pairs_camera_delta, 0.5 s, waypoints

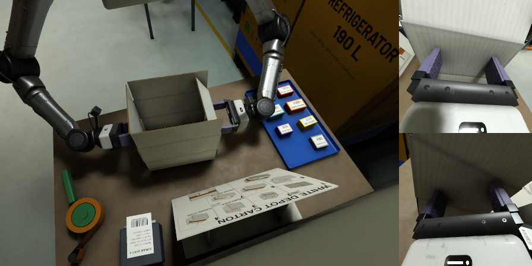R -223 -3 752, 98 -17 12, 18 42 -89, 90. L 62 -54 787, -98 17 -12, -21 -85 48, 90. Base. Camera 808, 2 -49 -87

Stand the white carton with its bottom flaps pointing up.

R: position x=-4 y=+0 z=+1 rotation rx=+0.1 ry=+0.2 rz=-0.2 | L: position x=+4 y=+0 z=+3 rotation rx=+0.2 ry=+0.1 rz=-0.5 grip=-1 | base forward=+0 left=+0 turn_left=+0.0
